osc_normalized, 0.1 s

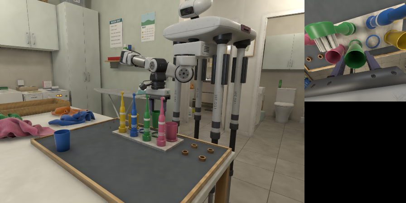R 528 77 129, 0 0 -100, 14 -99 -1, 56. Base. Camera 1090 669 333, -65 -74 -17, -75 66 2

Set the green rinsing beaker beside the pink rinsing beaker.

[-0.001, 0.004, -0.044, 0.000, 0.000, 0.000, 0.02, 0.000, 0.000, 0.000]
